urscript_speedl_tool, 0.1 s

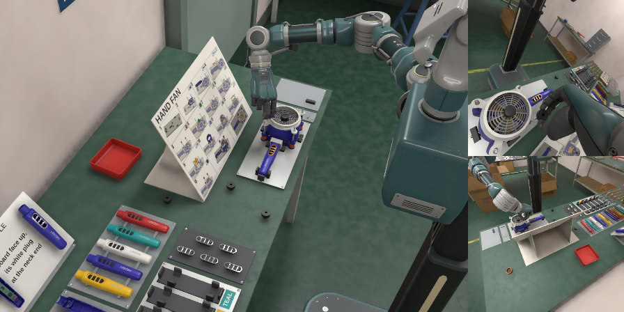R 154 1087 1244, 2 100 -1, 17 -1 -99, 17, tips 15 30 124, 23 63 126, 6 60 124, -10 43 56, -22 42 51. Base. Camera 1963, 4 72 69, 100 -5 0

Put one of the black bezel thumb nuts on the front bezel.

speedl(in_tool([-0.005, -0.001, 0.014, -0.08, 0.11, 0.04]), a=5)
rq_move(250)
set_thumb([0.000, 0.000, 0.000])
set_index([0.000, 0.000, 0.000])
set_middle([0.000, 0.000, 0.000])
set_ring([0.000, 0.000, 0.000])
set_little([0.000, 0.000, 0.000])
set_base([0.000, 0.000, 0.00])
